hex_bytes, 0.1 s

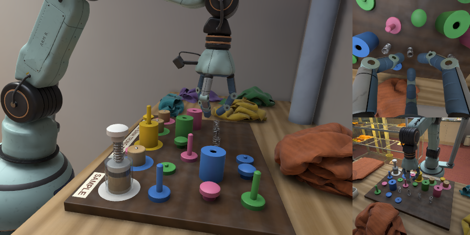R 96 163 575, -1 100 0, 48 0 88, 28, tips 0 -23 146, 19 11 145, -18 10 145. Base. Camera 297, 1 31 95, 100 -4 0

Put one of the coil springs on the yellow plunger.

7BB8108B2800800800CD680080481982081A8227DD811820800800800
